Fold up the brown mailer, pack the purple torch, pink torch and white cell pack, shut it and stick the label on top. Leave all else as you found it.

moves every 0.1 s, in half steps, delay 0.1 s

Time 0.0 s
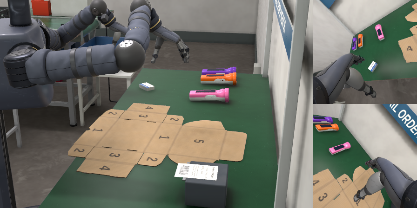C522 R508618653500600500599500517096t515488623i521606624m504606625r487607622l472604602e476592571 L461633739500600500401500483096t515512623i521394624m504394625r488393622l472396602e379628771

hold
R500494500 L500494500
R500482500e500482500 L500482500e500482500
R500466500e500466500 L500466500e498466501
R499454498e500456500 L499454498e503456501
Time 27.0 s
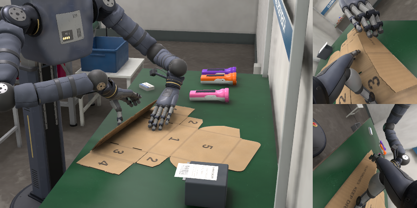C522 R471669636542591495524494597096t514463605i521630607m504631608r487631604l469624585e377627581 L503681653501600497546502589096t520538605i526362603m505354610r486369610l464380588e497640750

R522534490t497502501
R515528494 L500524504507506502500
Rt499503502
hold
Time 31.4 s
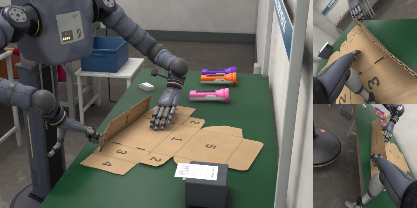C522 R430674580499600493568505573096t515464607i521630607m504631608r487631604l464630575e344607576 L504681652501600496546503589096t518538605i526362603m504354610r485369611l464380588e498640750

R583514516497480514500l506494509 Lm500497496r500498498
R590510512495484510500r496505498l503494507 Lm504496495r503497497
R587510515495486510500r496506497l503495506 Lm506499498r508501500
R580508521495490510500r495508496l502498502 L493522498m508503503r510506504
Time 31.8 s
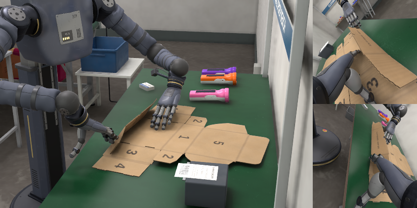C522 R446675582498600493559507580096t515464607i521630607m504631608r491626607l471622588e362615575 L504681653501600497545502589096t517538604i525362603m503349604r480364606l464380588e498640750

R564508536496490508500r494508495l501499501 Li500499499m507507508r510510507
R547506553496490508500r494508495l500503496
R523506568498490507500l499506493 Lm496503504r501503504
R504506573r500505497l498509491 Lm493503502r502504504
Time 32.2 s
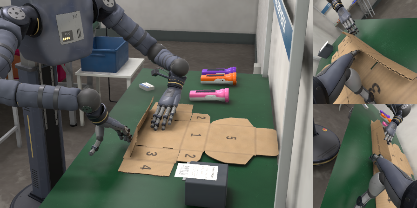C522 R456676588497600492554509583096t515464607i521630607m504631608r486630605l473615594e370617575 L504681653501600497545502589096t517538605i525361602m508353608r484369609l464380588e498640750

R485504574r501500500l498513486 Lm489502501r501505504
R471502566r502497502l501516483e482494498 Lm490501499r499503503
R479504546r502496502l503515483 Lr496501502
Rl499506492 Lm502498498r495499500
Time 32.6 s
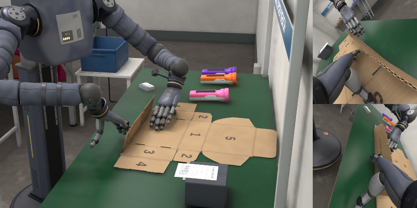C522 R453676602496600491554509584096t515464607i521630607m504631608r486634603l470621588e367618576 L504681653501600496547503588096t514537605i525361602m498355609r486371612l464380588e498640750

R499502496l499505494 L497524499
R505498492l500503496 L497524499
R526480471l500502497
R546458451
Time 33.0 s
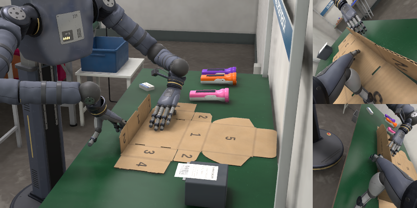C522 R451676603495599491552511585096t515464607i521630607m504631608r487631604l469626582e367617575 L503681653501600497548502588096t514537605i525361602m500353607r483369611l464380588e498640750

R542446440
R523442436l501500499
R503438435498500501500l501500500
R495438434497498503500l501499501 L500522504
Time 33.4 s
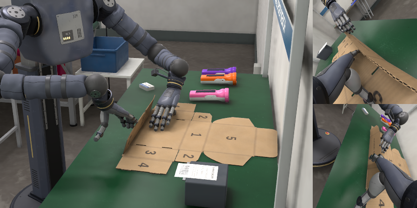C522 R458665591495599491551511585096t515464607i521630607m504631608r488631604l469626581e373613574 L503681652501600497547502588096t514537605i525361602m500353607r482369610l464380588e498640749

R501446429493498505500l501499502 L500522504508504504500
R512458423489496506500l500499501 L501522502508506504500
R523466419485492510500 L501522502505506502500
R531472418479492512500 L501522502505508502500
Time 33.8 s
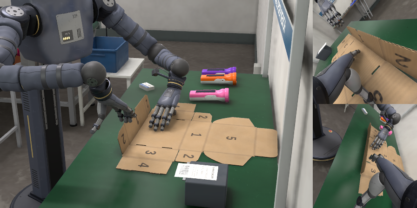C522 R458652575493599486549516586096t515464607i521630607m504631608r488631604l469626583e376607572 L504681653501600498549502587096t515537605i525361602m500353607r481368610l464380588e498640749

R529486423477496513500 L503522501507508502500
R522504428477502513500e546472504 L503524501507508502500
R511526432476508511500 L501524502505510502500
R502542437474514510500 L500522500505510502500
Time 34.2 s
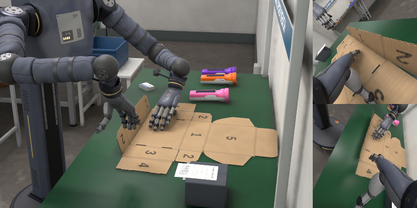C522 R463649558484594470545534583096t515464607i521630607m504631608r488631604l470623586e389601573 L504681652501600497551502586096t518537605i525361602m500353607r480369610l464380588e498639748

R501550444473516508500 L502522499507510502500
R503548450475516507500 L503522501507510502500
R503532467485510506500 L501522502505508502500
hold
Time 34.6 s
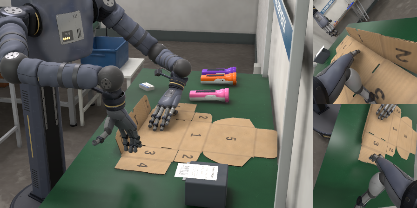C522 R462658544473585454551553568096t515464607i521630607m504631608r488631604l470623586e393602574 L504681652501600497555502584096t519538605i525361602m500352607r479368610l464380588e499639747

hold
hold
hold
hold
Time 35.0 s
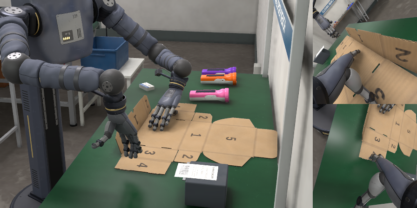C522 R462658544473584454551553567096t515464607i521630607m504631608r488631604l470623586e393602574 L504681652501600497555502584096t519538605i525361602m500352607r479368610l464380588e499639747

R504506499
R506506500 L501522502
hold
hold
R501504497
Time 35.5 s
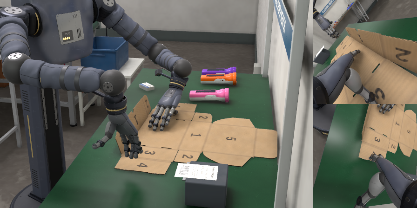C522 R463659544473584454551553567096t515464607i521630607m504631608r488631604l470623586e394602574 L504681652501600497555502584096t519538605i525361602m500352607r479368610l464380588e499639747

hold
Rt504502505i505505498m501496506r496499503l491502497
Ri505507495
Rt504502504i504507494r497500502
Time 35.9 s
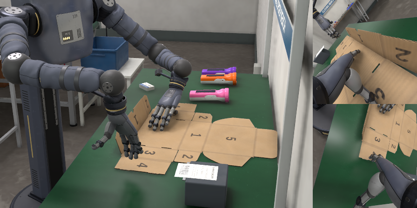C522 R463659544473584454551553567096t517465610i524633606m504629611r485631605l465623586e393602574 L504681652501600497555502584096t519538605i525361602m500352607r479368610l464380588e499639747

Rt506502503i502507494m500502501r499502500l497503496
Rt508502502i501504497r500503499
Rt510501501i500503498m500504500r500504498l499502497
Rt513499498i500503498m500504500r500504498l500500499
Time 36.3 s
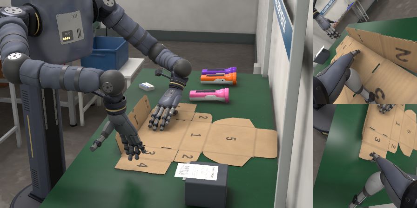C522 R463659544473584454551553567096t525469614i527641599m505630614r484633606l461626582e393602574 L504681652501600497555502584096t519538605i525361602m500352607r479368610l464380588e499639747

Rt513498497m500504499r499504498l500499501
Rt513498496m500505499r499504498l501498503
Rt512499496i500501498m500505498r499504498
Rt512500496i500502497m500504498r500504497
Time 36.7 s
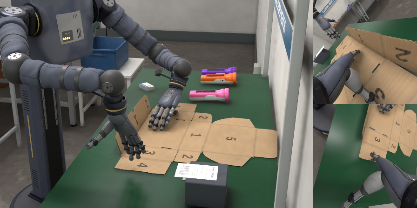C522 R463659544473584454551553567096t541468611i527644597m505636613r483639603l461625584e393602574 L504681652501600497555502584096t519538605i525361602m500352607r479368610l464380588e499639747

Rt509500497i500503496m500504498r500505496
Rt507500498m500504498r500504496l500500499
Rt507501499
Rt509501497m500503499l500500499
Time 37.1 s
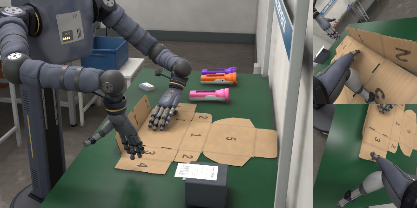C522 R463659544473584454551553567096t553468608i527645595m505641610r483644598l462623585e393602574 L504681652501600497555502584096t519538605i525361602m500352607r479368610l464380588e499639747

R503502497t512500494m500503498
Rt513499492m500503498l500500501
Rt512501493m500504498
Rt512502493m500503499
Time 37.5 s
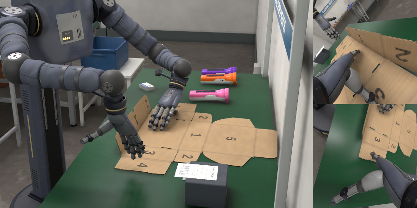C522 R463659544473584454551553567096t568470602i527645595m505645608r482645598l462624584e393602574 L504681652501600497555502584096t519538605i525361602m500352607r479368610l464380588e499639747

Rt511502494m500503499
R501496497t493502506i497486515m500484510r504477517l507492509 L501520502
R501460497t462499516i494476519m499474508r505480514l509496505 L500504500505502502500
R500422500t443490511i495487509m499488499r504491502l506503496 L501490497505498502500
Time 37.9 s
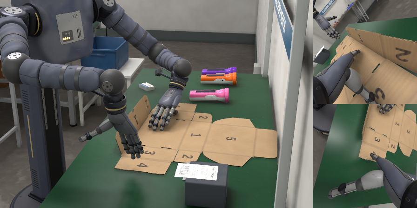C522 R462657544473584454551553567096t572474602i525638603m505639614r485633608l466620590e393602574 L504681652501600498555502584096t519537605i525361602m500352607r479368610l464380588e499639747

R493418509504502499500t452491501r502501496l502505494 L503488486505486502500m504501501r507500499
R476436522508502499500m500504494r500504494l500504495 L504492477503472501500r509497496
R456466536515504499500t491497495i500502498r500502497l499503496 L503496473502466499500r505499498
R454492538515504499500t497499498r500502498 L505500479500470500500r499500500
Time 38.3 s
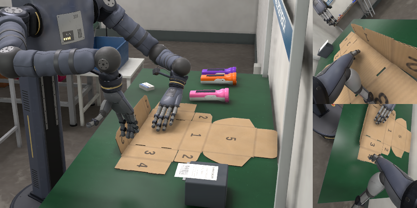C522 R458641549473587459553549570096t517464607i521629608m504630609r487630605l470623586e386596571 L506679648500600500538500592096t515536606i525361602m504353608r488368608l464380588e499640745

R473502521508504499500 L502500489
hold
hold
hold
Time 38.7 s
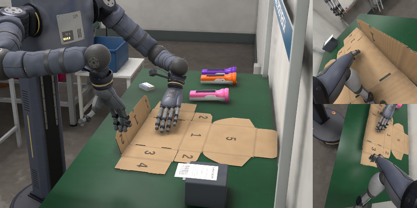C522 R454641551473589463554546570096t516464607i521630607m504630609r487631604l470623585e383597571 L506679647500600500532500595096t515536606i525361602m504353608r485369609l464380588e498640745

hold
R492498507502500499500 L499500498500496500500
R483500517504500500500 L500500496500492500500
R460508536513502500500 L503500486500480500500
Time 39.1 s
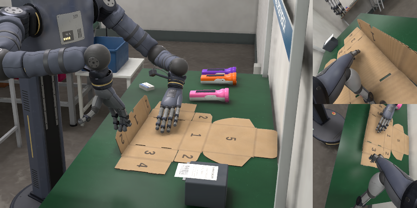C522 R453641553473589464554545571096t516464607i521630607m504630609r487631604l470623585e382597570 L506679646500600500530500595096t515536606i525361602m504353608r485369609l464380588e498640745

R437514555522506496500 L504500477500470500500
R425516562524506495500 L503504480500472500500
R424518565525506497500 L501512487500480500500
R424518566526508497500 L502520493
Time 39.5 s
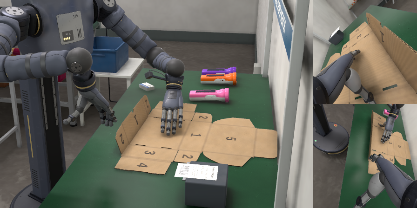C522 R440644565474594478557533575096t516464607i521630607m504630609r487631604l470623585e368600570 L507680642500600500512500599096t515536606i525361602m504353608r485369609l464380588e496642743

R426518566526508497500e411494512 L499524498r499500501
R426520564526506497500e410486516 L484522497502512499500m500500501r498501502
R427520561526506497500e411478520 L469520492504526500500m500502503r497503503
R429520561526508497500 L460520489504536500500m502503504r500504503
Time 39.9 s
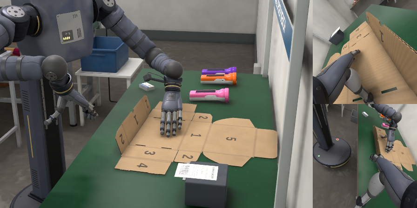C522 R423648580476597497562517577096t516464607i521630607m504630609r487631604l470623585e348599573 L505681641501600498515501599096t515537605i525361602m503352607r482367609l464380588e495643742

R429524561525508497500 L454520491503540501500m503504504r503505503
R437532553523506498500 L454520491505538502500m504505505r507504503
R450538542518504497500 L459520494505534502500m505504503r510504502
R474528522510502498500 L475520496505524502500
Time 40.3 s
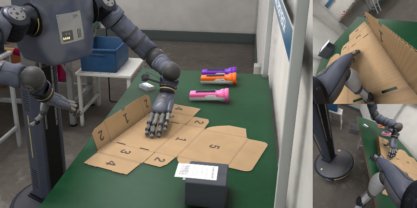C522 R408654594479597515566503575096t516464607i521630607m504630609r487631604l470623585e331593578 L497681638501600498539502592096t516537605i525361602m504352608r483367609l464380588e496642738

R494510507504502500500 Lm499499498r502502501
Lm495500499r499504503
Lm492501500r496505504
Lm492503502r496508506
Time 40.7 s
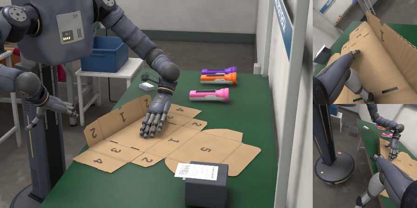C522 R406657596479596518567500575096t516464607i521630607m504630609r487631604l470623585e328592580 L495682638501600498545501589096t516537605i525361602m505352606r485367608l464380588e496642736

L499518503m494504504r497507506
Lm499505505r498507506
hold
hold
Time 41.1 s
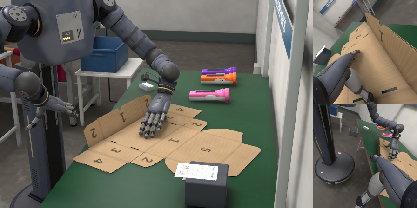C522 R406656596479596518567500575096t516464607i521630607m504630609r487631604l470623585e328592580 L494681638501600498546502589096t516537605i525361602m499353608r482368610l464380588e496642736

R505526502490506495500 L501526502
R509554507478512491500 L501530502
R510564509475514490500 L501536504m506500500r502500499
R511564507474514488500 L501540504m510500500r504498497
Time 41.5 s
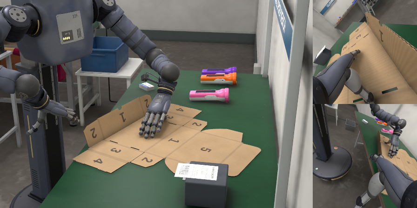C522 R407664597484598509571505570096t516464606i521630607m504630609r487631604l470623585e327591580 L494681638501600497546502589096t516538604i525361602m500353608r483368610l464380588e496642736

R519556499477512489500 Lm511500501r505497497
R527546492482508492500 Lm511503503r503502501
R541528478490502495500 Lm509506506r501505504
R553514465495498498500 Lm505508507r498510507
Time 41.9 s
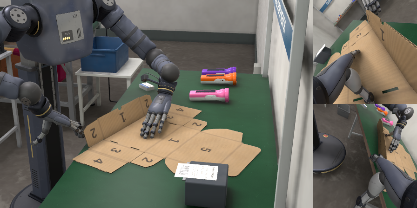C522 R412675596491599494576510564096t516464606i521630607m504630609r488631604l470623585e327593581 L495682637502600499544501590096t517538604i525361602m507350606r488365606l464380588e496642736

R563504462497496499500l500501499
R563502468500494500500 L496538506
R542500482l499502498
Rl499502497
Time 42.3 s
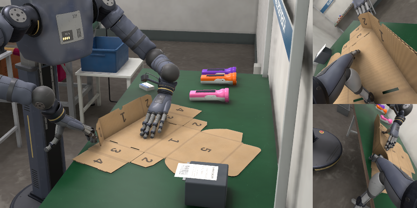C522 R424676589492599493574511566096t516464606i521630607m504630609r487631604l470624585e337603577 L495682637501600498544501590096t517538604i525361602m507351607r487367608l464380588e496642736

R505502496l499502497
R503502497
hold
R516502498501498502500
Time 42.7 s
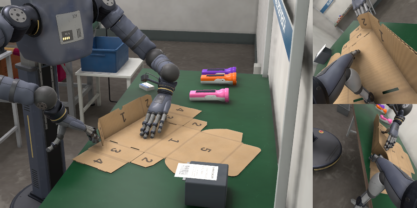C522 R424676589492599493574511566096t516464606i521630607m504630609r487631604l470624585e338603577 L495682637502600498544501590096t517538604i525361602m507351607r487367608l464380588e496642736

R546502498500492500500l499503496
R571502497500488500500l499502497
R580502498501488502500l499503496e576532487
R579502500501490502500l499503496
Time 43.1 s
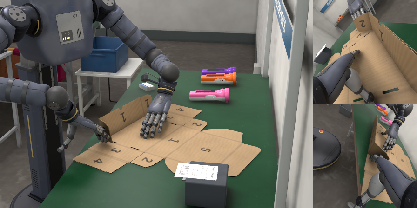C522 R437676589493599492569511571096t516464606i521630607m504629609r487631604l469625584e350609575 L495682637501600498544501590096t517538604i525361602m507351607r486367608l464380588e496642736

R575502502500492500500m500501499l499501498
R568502511500492500500l500499501
R554502529500490500500
R536504544500490500500i500501499l501499501
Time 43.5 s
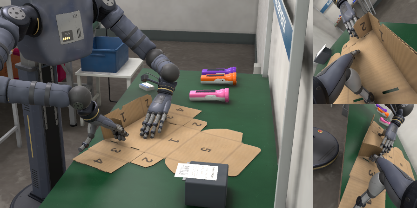C522 R450676592493599492565511575096t516464606i521629608m504630608r487631604l469625582e361613574 L495682637502600498544501590096t517538604i525361602m507351607r486367608l464380588e496642736

R515504556
R495502562500498500500l500500501
R479502557i501502499l500499501
R475502541i501502499l500500501
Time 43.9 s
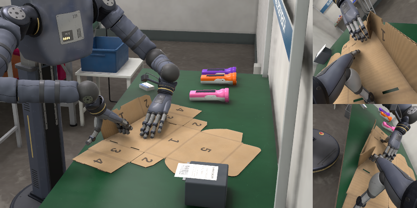C522 R451676604494599491562511578096t516464606i520629607m504630608r487631604l469625583e366616575 L495682637501600498544501590096t517538604i525361602m507351607r486367608l464380588e496642736

R486504520
hold
R502504499i503501499
R510496488l500500499
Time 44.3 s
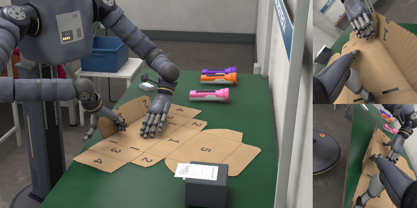C522 R448676609494599491562511577096t516464606i519630607m504630608r487631604l469625584e363616575 L495682637501600498544501590096t517538604i525361602m507351607r486367608l464380588e496642736

R530474461i504501499
R541452438
R526442431i500499500l500499501e517468487
R507440431i499499501
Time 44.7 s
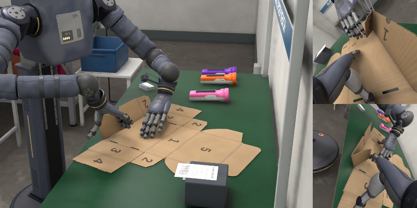C522 R453668600494599492562511578096t516464606i523631606m504630608r487631604l469625583e366614574 L495682637501600498544501590096t517538604i525361602m507351607r486367608l464380588e496642736

R489438431499498503500
R486442428495498504500
R498450420490496508500
R511460415487492511500
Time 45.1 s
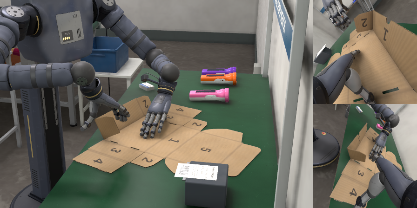C522 R451654585492599489561514578096t516464606i522630607m504630608r488631604l469624584e365607572 L495682637502600498544501590096t517538604i525361602m507351607r486367608l464380588e496642736

R523470413483492513500
R527482413480494514500
R529498417480496514500
R528516421479498512500
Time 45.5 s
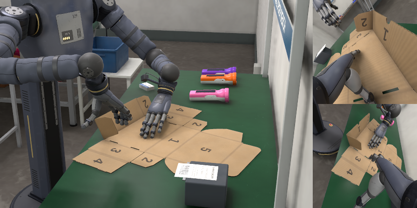C522 R454648566484596475554529579096t516464606i522630607m504630608r487631604l469623584e375602571 L495682637502600498544501590096t517538604i525361602m507351607r486367608l464380588e496642736

R530534427477502513500
R532546431476504511500
R533550432476506509500e555500511
R528544443479506508500e543496512
